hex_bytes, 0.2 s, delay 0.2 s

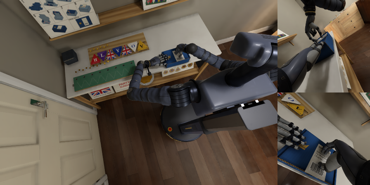R 258 973 677, 0 100 1, -26 -1 97, 34, tips 15 22 124, 24 70 125, 6 71 125, -10 40 66, -21 39 60. L 95 1047 616, 39 90 20, -81 44 -38, 31, tips 56 -103 75, 26 -144 95, 4 -155 101, -18 -146 96, -40 -123 85. Base. Camera 1806, -10 94 32, 99 10 0

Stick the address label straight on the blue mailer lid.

8087927FF7EA80C7FD9B5800800800800800800800800800800800800800800800800800800800800800D5481D8017FD7FF80781380080080080A819811800800800800800800
